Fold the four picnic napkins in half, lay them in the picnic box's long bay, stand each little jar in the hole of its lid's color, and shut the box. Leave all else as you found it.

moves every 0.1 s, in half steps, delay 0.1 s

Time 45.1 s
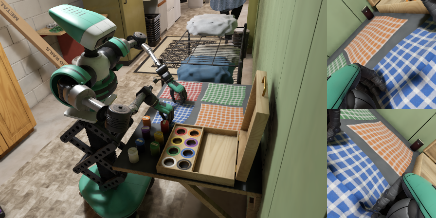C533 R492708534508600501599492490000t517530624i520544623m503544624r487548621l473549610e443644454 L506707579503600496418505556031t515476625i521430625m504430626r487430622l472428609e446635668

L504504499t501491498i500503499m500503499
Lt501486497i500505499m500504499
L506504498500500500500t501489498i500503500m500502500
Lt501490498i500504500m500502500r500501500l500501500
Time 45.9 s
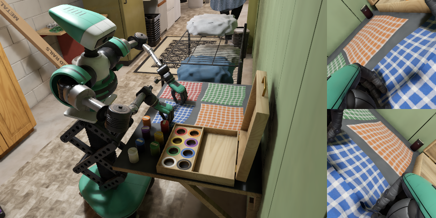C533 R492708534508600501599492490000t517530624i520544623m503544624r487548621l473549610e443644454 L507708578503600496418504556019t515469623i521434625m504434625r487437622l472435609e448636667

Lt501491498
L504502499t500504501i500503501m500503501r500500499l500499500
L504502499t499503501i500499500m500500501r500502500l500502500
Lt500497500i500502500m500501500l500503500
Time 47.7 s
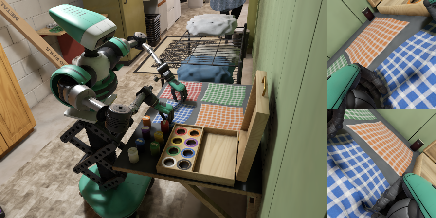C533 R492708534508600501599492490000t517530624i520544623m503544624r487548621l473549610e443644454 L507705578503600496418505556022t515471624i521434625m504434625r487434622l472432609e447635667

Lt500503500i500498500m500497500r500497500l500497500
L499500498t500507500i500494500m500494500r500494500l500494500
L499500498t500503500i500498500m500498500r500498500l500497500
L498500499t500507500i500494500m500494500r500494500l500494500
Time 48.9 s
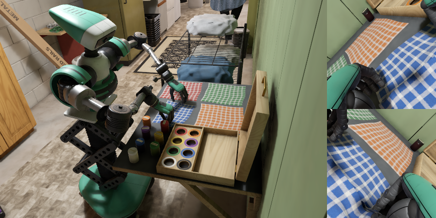C533 R492708534508600501599492490000t517530624i520544623m503544624r487548621l473549610e443644454 L506704577504600496418505556054t515488624i521419625m504418625r487418622l472416610e447635667

Lt500502500i500498500m500498500r500498500l500498500
Lt500507500i500493500m500493500r500493500l501496500
L499500498499500498500t501502500i500498500m500498500r500498500l500497499
L498500499t501507500i500494500m500494500r500493500l500493498
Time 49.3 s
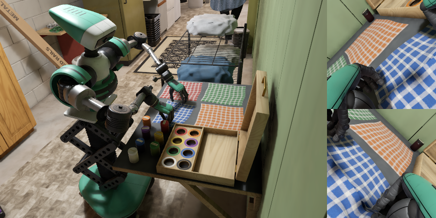C533 R492708534508600501599492490000t517530624i520544623m503544624r487548621l473549610e443644454 L506704577504600495418506556065t514493624i521413625m504413625r487413622l473412609e447635667

Lt500503500i500498500m500498500r500498500l500497499
Lt500507500i500494500m500493500r500493500l499493497
L499500498t500502500i500498500m500497500r500498500l499497499
Lt500506500i500493500m500493500r500494500l499494497
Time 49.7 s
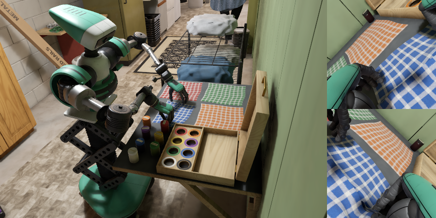C533 R492708534508600501599492490000t517530624i520544623m503544624r487548621l473549610e443644454 L505704577504600495418507556076t515499624i521408626m504407625r487407622l473407608e447635667

L498498499t500503500i500497500m501497500r500497500l500496498
L498498499t500507500i500494500m501494500r500494500l500494497
Lt500503500i500497500m500497500r501497500
L499502498t500505500i500495500m500495500r501495500l499494497
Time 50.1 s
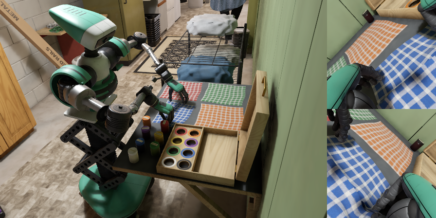C533 R492708534508600501599492490000t517530624i520544623m503544624r487548621l473549610e443644454 L505704576504600495418507556089t515505624i521401626m504402626r487401622l473405607e447635667

L499504498l499494497
L499506498
L500510500499500498500l499496498
L500512500
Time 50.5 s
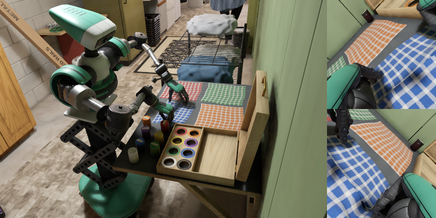C533 R492708534508600501599492490000t517530624i520544623m503544624r487548621l473549610e443644454 L505705576505600495418507556096t515508624i522398625m504398626r488398622l472400605e447635667

L498510501
L496508501
L492508502
L488504503
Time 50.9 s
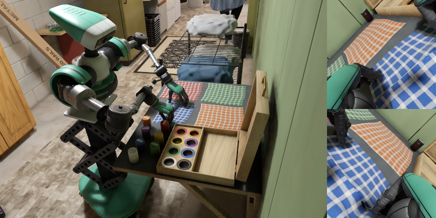C533 R492708534508600501599493490000t517530624i520544623m503544624r487548621l473549610e443644454 L504707576505600494418507556095t515508624i522398625m504398626r488398622l472400605e447636667

L483504505
L481504507t502503499
L479504508t503505499
L479504506
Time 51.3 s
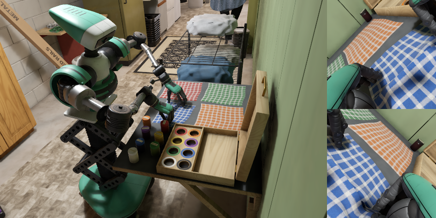C533 R492708534508600501599493490000t517530624i520544623m503544624r487548621l473549610e443644454 L501707577505600495418507556091t513504625i522398625m504398626r488398622l472400605e446635668

L481504506t503506499
L481504506t503506498
L479504506
L479504506t502505498
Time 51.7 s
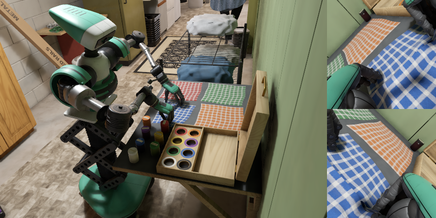C533 R492708534508600501599493490000t517530624i520544623m503544624r487548621l473549610e443644454 L498707578505600495418507556095t515508624i522398625m504398626r488398622l472400605e443633669

L479502508t502504499
L481502507
L483500505
L490492503t501503499
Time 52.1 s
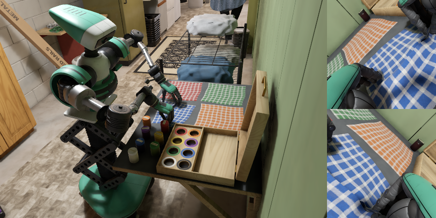C533 R492708534508600501599493490000t517530624i520544623m503544624r487548621l473549610e443644454 L494707579505600495418507556096t516510624i522398625m504398626r488398622l472400605e441631670

L496484501t501502499
L502480499t499499501
L504484499t498497501
L504490499
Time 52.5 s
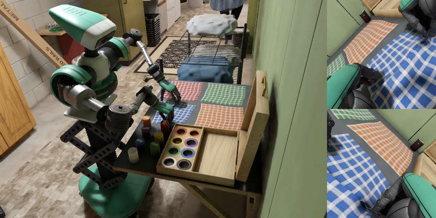C533 R492708534508600501599492490000t517530624i520544623m503544624r487548621l473549610e443644454 L493704579505600495418507556096t516512623i522398625m504398626r488398622l472400605e439630671

hold
hold
L502500499
L512502497
L523504493
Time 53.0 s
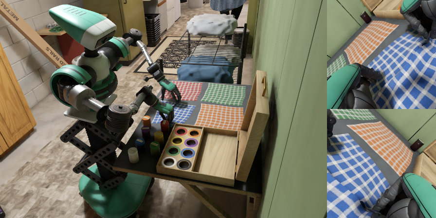C533 R492708534508600501599492490000t517530624i520544623m503544624r487548621l473549610e443644454 L493704579505600495418507556096t515509624i522398625m504398626r488398622l472400604e439630671

L531506491
L531508491
L521510494
L510510497
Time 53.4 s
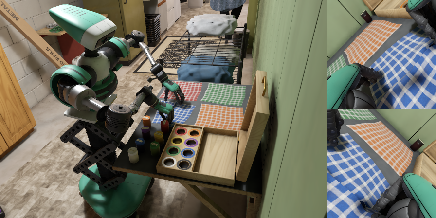C533 R492708534508600501599493490000t517530624i520544623m503544624r487548621l473549610e443644454 L499705578505600495418507556096t515509624i522398625m504398626r488398622l472400604e443633669

L502512499
L498510501
L492506502
L487504504
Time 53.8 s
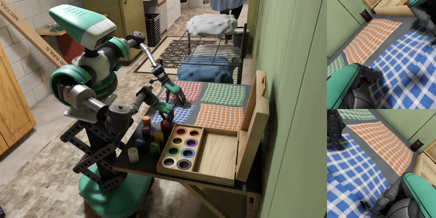C533 R492708534508600501599492490000t517530624i520544623m503544624r487548621l473549610e443644454 L500707577505600494418507556096t515509624i522398625m504398626r488398622l472400604e444634668

L483506505
L483504505t501501500
L481504506
L481502506t502504499
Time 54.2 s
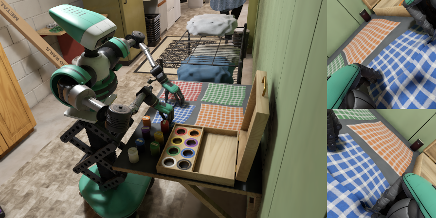C533 R492708534508600501599492490000t517530624i520544623m503544624r487548621l473549610e443644454 L498707578505600495418507556093t514506625i522398625m504398626r488398622l472400604e443633669

L485498504t503506499
L492490502t502504499i499501500m500501500r500501499l500499500
L500486500t501497501i499500500r500504499l500502501
L506486500t499490502i500502500m500502500
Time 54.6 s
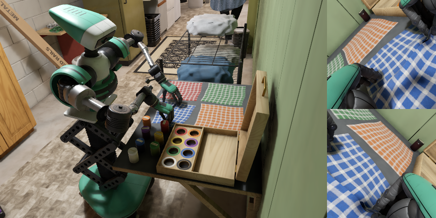C533 R492708534508600501599493490000t517530624i520544623m503544624r487548621l473549610e443644454 L495706579505600495418507556096t516509624i521398626m504398626r488398622l472399604e441632670

L508490500501500502500t499497500i500503500m500503500l500501501
L508496500t500498500i500502500m500501500r500502500l500502501
L508498500t500503499m500501500l500501500
L506500500t500498500i500504500m500505500r499505500l500503502
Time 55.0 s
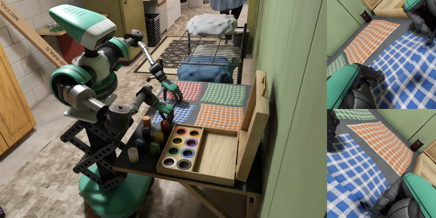C533 R492708534508600501599492490000t517530624i520544623m503544624r487548621l473549610e443644454 L496704579504600495418507556087t515503625i521401626m504401625r488402621l472402606e441631670

L506498500
L506500500502500501500t500497500m500505500r500505500l500503501
L508500500t500498500i500503500m500505500
L508500500t500498500i500504500m500505500r500505501l500504502
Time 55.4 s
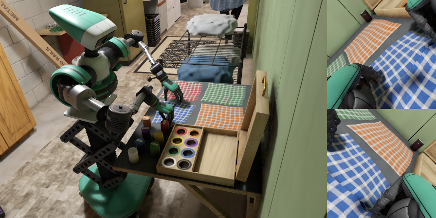C533 R492708534508600501599492490000t517530624i520544623m503544624r487548621l473549610e443644454 L498704579504600495418506556081t515501625i521405626m504405625r487407621l472406607e442632670

L506498500t500498500m500505500
L506498500501500502500t500495500i500503500m500505500r500505500l500505501
L506498500t500492500i500503500m500505500
L506498500t500491500i500504500m500505500r500505500l500504500
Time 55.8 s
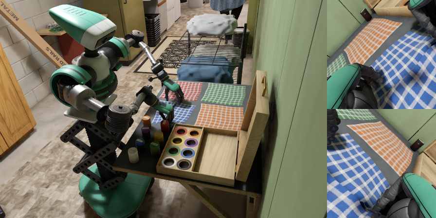C533 R492708534508600501599492490000t517530624i520544623m503544624r487548621l473549610e443644454 L499704579503600496418505556072t515498625i521409626m504412625r487412622l472411609e443632669

L508498500m500504500
L508498500t500499500i500506500m500505500r500505500l500504500
L506500500502500501500t500499500i500504500
L506500500t500498500i500505500m500505500r500505500l500505500
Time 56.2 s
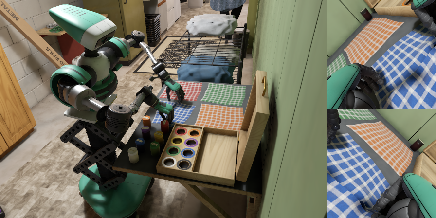C533 R492708534508600501599492490000t517530624i520544623m503544624r487548621l473549610e443644454 L500704579503600496417504556059t515490625i521414626m504417626r487417622l473415609e443633669

L506500500t500493500i500504500
L506498500t500496500i500504500m500505500r500504500l500504500
L506498500t500497500i500505500
Lt500500499i500501500m500501500
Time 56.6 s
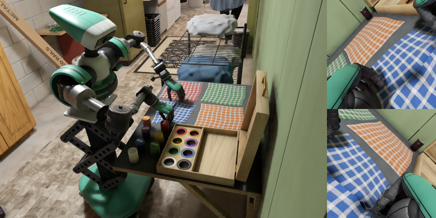C533 R492708534508600501599493490000t517530624i520544623m503544624r487548621l473549610e443644454 L502704579502600497418503556049t515485625i521420626m504423626r487422622l472421609e444633669

Lt500495499i500503500m500501500
L502500499t500498500
Lt500497500i500503500
Lt500499500
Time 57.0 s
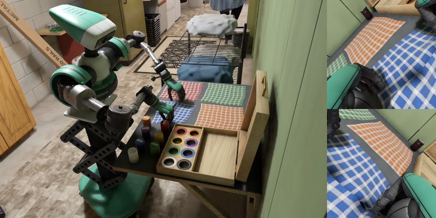C533 R492708534508600501599492490000t517530624i520544623m503544624r487548621l473549610e443644454 L502704579502600497418503556043t515482624i521423626m504425625r488424622l472422609e445633668

Lr500501500l500501500
L500506500499500502500
L501510498497500503500i500501500r500501500
L503514497494500502500
L503514497494500502500
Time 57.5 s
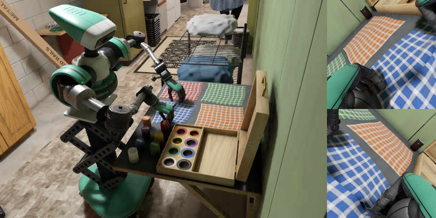C533 R492708534508600501599492490000t517530624i520544623m503544624r487548621l473549610e443644454 L503705579501600496417503556041t515481624i521425626m504425625r488425622l472423609e445634668

L501512498
L501508498
L500506500
L500506500
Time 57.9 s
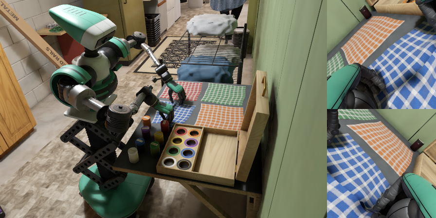C533 R492708534508600501599492490000t517530624i520544623m503544624r487548621l473549610e443644454 L503707578500600494417504556041t515481624i521426626m504425625r488425622l472423609e445634668

Lt499499500
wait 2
Lt500498500i500502500m500501500r500504500l500504500
L502506499t500493499i500505499m500502499r500507500l500507500
L504506499t501487498i500507499m500504499
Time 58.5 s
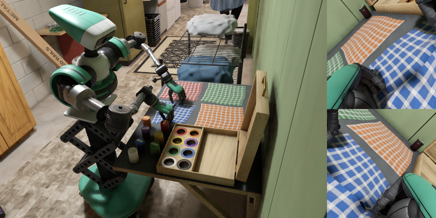C533 R492708534508600501599492490000t517530624i520544623m503544624r487548621l473549610e443644454 L503707578500600494417503556040t515481624i521426626m504425625r488426622l472424609e446635668

Lt501485497i500507498m500504499r500504500l500504500
L506506498i500505499
L505504496t501489498i500505499m500503500r500503500l500503500
L505502496m500503500r500503500l500503500
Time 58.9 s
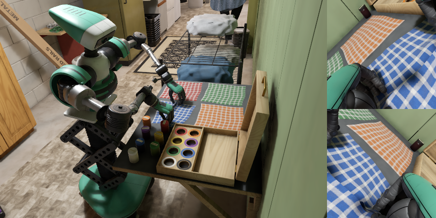C533 R492708534508600501599492490000t517530624i520544623m503544624r487548621l473549610e443644454 L503708578500600494417503556023t516470622i521434624m504430624r488432622l472430609e446635668

L504502499t500496500i500503500m500502501r500503500l500503500
Lt500496500i500503500m500503501r500503500l500503500
L502502499i500503500r500503500l500503500
L504502499t500497500i500503500m500503500r500504500l500504500
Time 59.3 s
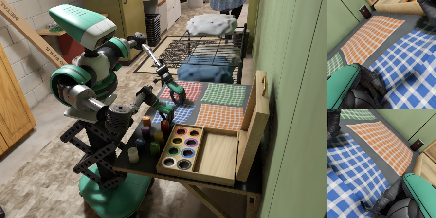C533 R492708534508600501599492490000t517530624i520544623m503544624r487548621l473549610e443644454 L504708577500600494418504556012t516463622i520438624m505434624r488436622l472434609e447635667

Li500503500r500504500l500504500
L502502499t499500500i500502500m500502500
L502502499r500503500l500503500
L504502499m499502500
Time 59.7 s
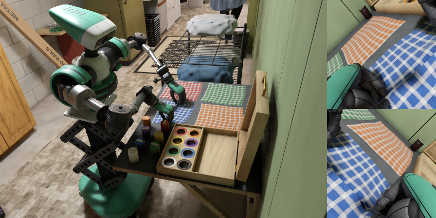C533 R492708534508600501599492490000t517530624i520544623m503544624r487548621l473549610e443644454 L505708577500600494418504556006t516461622i520442624m505437624r488440622l472438609e447636667

Lt500499500i500501500
L502502499t500496499i500503499m500502500
L502502499
Li500502500m500501501r500501500l500501500
Lt500498500
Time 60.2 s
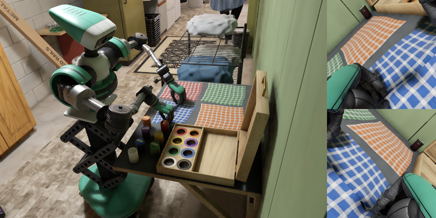C533 R492708534508600501599492490000t517530624i520544623m503544624r487548621l473549610e443644454 L505708577500600494417504556005t516461622i521443624m504440623r488442622l472440609e448636667

Lt500500501i500501500r500501500
Lt500501501r500501500l501501500
Li500501500r500502500l501502500
Lt499500500m500501501
L501502502502500501500t500499500l500501500
Li500502500r500501500
L501504502503500503500m500501500l500501500
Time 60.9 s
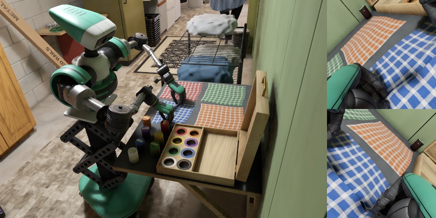C533 R492708534508600501599492490000t517530624i520544623m503544624r487548621l473549610e443644454 L506708577500600494418503557005t516462623i521443625m504441625r488445622l473443609e448636667

L499504502t500498500i500502500r500501500
L499504502503498503500i500503499m500501500r500501500
Lm500502500l500501500
L499504502502500501500t500498499r500501500
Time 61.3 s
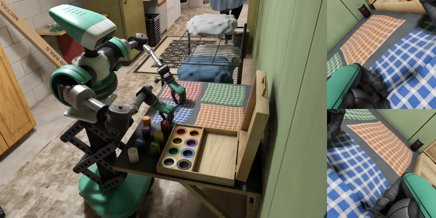C533 R492708534508600501599492490000t517530624i520544623m503544624r487548621l473549610e443644454 L506708577499600496417501556004t516461623i521444625m504441625r488446622l473444609e448637666

L499504502502500501500l500501500
hold
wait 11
R502500499t502531488i498486493m502495497 Lt500496499i500503499
R502498499t501525491i499489495m501496498 L499502502t500495498m500502499
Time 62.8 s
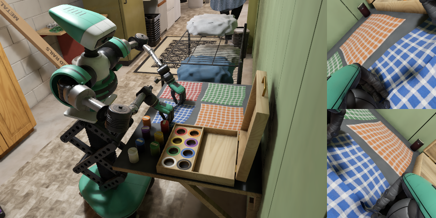C533 R492708534508600501599492490000t517530624i520544623m503544624r487548621l473549610e443644454 L505708577499600497417501556004t516461623i521444624m504441625r488447622l473445609e449637666

R502496499t501521493i499491496m501497498 L499500502
R500494500t500519494i499493497m499497498 L500496500t500495499
R500494500t500516495i500494497m500498499 L500494500m500501500
R500492500t500515496i501495498 L500494500i500503499
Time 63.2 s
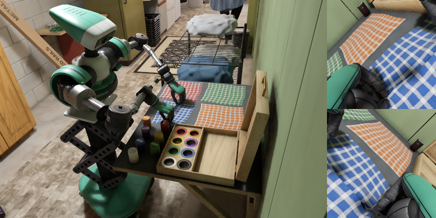C533 R492707534508600501599492490000t516530624i519544623m504544624r487548621l473549610e443644453 L505708577498600497417500556001t516460622i521445624m504443624r488447622l473445609e449637666

R500492500t500514496 L500494500r500501500
R498492501t500513496i500496498m501498499 L500492500i500504499m500501500l500501500
R498492501i500496498 L500490500t500496499
R500492500t500512497m501499499 L500490500
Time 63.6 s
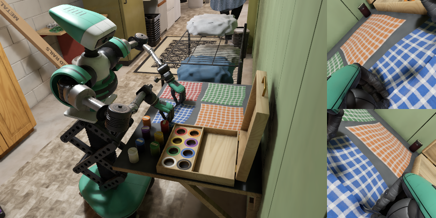C533 R492706533508600501599492490000t516530624i520544623m504545624r487548621l473549610e443643453 L505706577498600497417500556000t516459623i521445624m504444624r488448622l473445609e448636666

R500490500t500512497 L500490500m500501500r500501500
R500488500i499498499 L500488500l500501500
R500486500 L500486500i500504499
R500486500t500511497 L499486498
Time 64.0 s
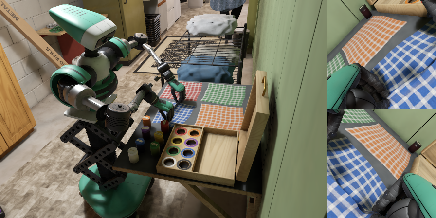C533 R492704533508600501599492490000t516529624i521543623m505545624r487548621l473549610e443642453 L505704577498600497417500556000t516459623i521445625m504444624r488448622l473446609e448636667

R500486500i500498499 L499486498i499505499m500501500
R500486500 L500486500
R500488500 L500490500t500495499m500502500r500501500
R500492500 L500492500t500494498l500501500
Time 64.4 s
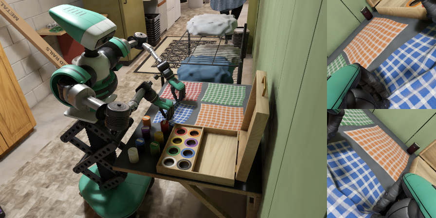C533 R492701533508600501599492490000t516529624i520543623m505545624r487548621l473549610e443640453 L505701577498600497417500556000t516459623i521446625m504445624r488449622l473447609e448635667

hold
Lt500493498i500506498m500502499r500501500
Ll500501500
hold
Lr500501500
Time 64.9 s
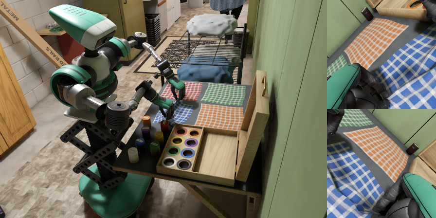C533 R492700533508600501599492490000t516529624i520543623m505545624r487548621l473549610e443640453 L505700577498600497417500556000t516459624i521445625m504446625r488450622l472448609e448635667

R498502501 L498500501
R496506501 L496504501
R492510502 L492510502
R490514503 L490514503
R488516503 L488514503
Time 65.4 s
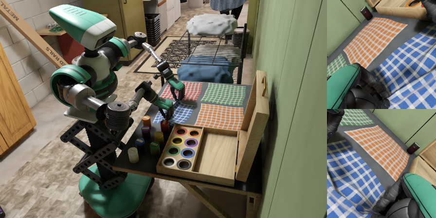C533 R491701534508600501599492490000t516529624i520543623m505545624r487548621l473549610e443641453 L504702577498600497417500556000t516459624i521445625m504446625r488451622l472449609e447635667

R488516503 L488514503
R490514503 L490512503
Rt499510498i500503501m499503500r500503501l499503500 L496508501t500497499i500503499m500501500r500497500l500498500
Rt499508499i501511503m499509501r500508501l499507500 Lt499502500i500499499m500498500r500493500l499494500
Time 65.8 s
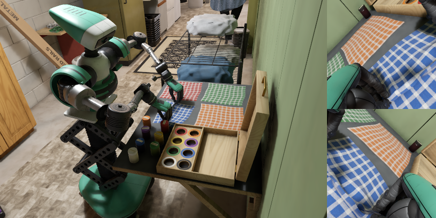C533 R489705534508600501599492490000t516529624i520543623m505545624r487548621l473549610e443642453 L502705578498600497417500556000t516459624i521445625m504446624r488451622l472448609e446635668

Rt499507500i501513502m499511501r500507500l500509500 L500500500t499505501i500497500m500497501r500493500l501494500
R500500500i501513502m500510501r500507500 Lr500494500l500494500
Ri500510500m500505500l500505500
Rt500498500i500506500m500503500r500505500l500504500 Lt500504500i500497500m500497500r500496500l500495500
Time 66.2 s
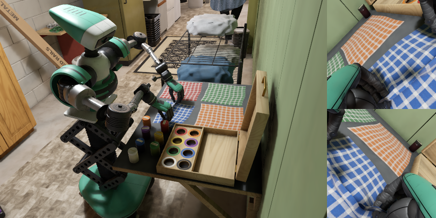C533 R489705534508600501599492490005t515536624i521556626m504557625r487556622l472558610e443643453 L502705578498600497417500556005t515463624i521443625m504443625r488443622l473442609e446635668

Rm500502500l500504500
R500498500 L500498500
hold
Rt500497500i500502500m500503500r500503500l500503500 Lt500503500i500497500m500497500r500497500l500497500
hold
